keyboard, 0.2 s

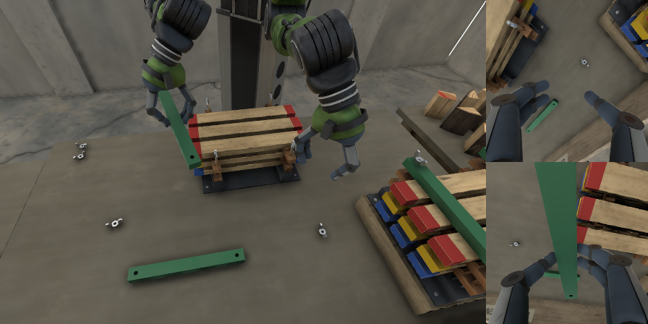R -160 382 476, 3 100 -5, 89 0 46, 25, tips 0 -22 145, 12 21 146, -12 20 146. L 171 376 326, 0 100 0, 71 0 -70, 53, tips 0 35 145, 12 -35 147, -12 -34 146. Base. Camera 629, 2 75 66, 100 -3 0

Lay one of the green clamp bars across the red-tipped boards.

R> d25 f10 w30 k3 e5 l1 x15
